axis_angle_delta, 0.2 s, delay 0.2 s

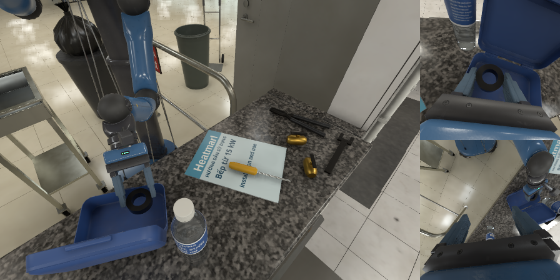R 631 98 1407, 0 0 -100, 0 100 0, 94. L 710 353 1099, 71 30 -63, 43 -90 5, 59. Camera 940 556 1538, -69 -7 -72, -6 100 -3

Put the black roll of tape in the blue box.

right position: 0.0 0.0 0.0
left position: 0.6 -1.0 -1.1; rotation: 0.53 0.43 -0.73 4.1; gripper: 4.9
